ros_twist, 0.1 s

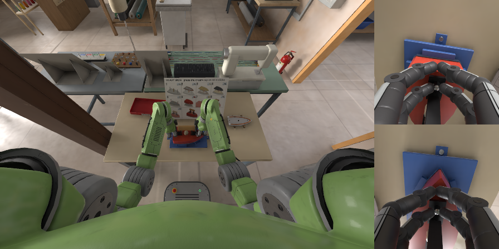R 458 -79 90, -1 12 -99, -99 -14 0, 0, tips 18 -8 146, 18 6 146, -18 11 147, -18 -11 147. L 451 90 89, 2 -12 -99, 99 14 0, 0, tips 18 7 145, 18 -6 146, -18 -11 147, -18 12 147. Base. Head 0 60. Camera 98 0 812, 50 0 -87, 0 -100 0

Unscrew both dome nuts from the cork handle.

right_twist: {linear: {x: 0.034, y: 0.020, z: 0.004}, angular: {x: 0.01, y: 0.01, z: 2.16}}
right_gripper: {position: 0.000}
right_thumb: {thumb_x: 0.000, thumb_y: 0.000, thumb_z: 0.000}
right_index: {index_x: 0.000, index_y: 0.000, index_z: 0.000}
right_middle: {middle_x: 0.000, middle_y: 0.000, middle_z: 0.000}
right_ring: {ring_x: 0.000, ring_y: 0.000, ring_z: 0.000}
left_twist: {linear: {x: -0.031, y: -0.022, z: 0.000}, angular: {x: 0.00, y: 0.03, z: 2.10}}
left_gripper: {position: 0.000}
left_thumb: {thumb_x: 0.000, thumb_y: 0.000, thumb_z: 0.000}
left_index: {index_x: 0.000, index_y: 0.000, index_z: 0.000}
left_middle: {middle_x: 0.000, middle_y: 0.000, middle_z: 0.000}
left_ring: {ring_x: 0.000, ring_y: 0.000, ring_z: 0.000}
cmd_vel: {linear: {x: 0.000, y: 0.000}, angular: {z: 0.00}}
head: {pan: 0.00, tilt: 0.00}
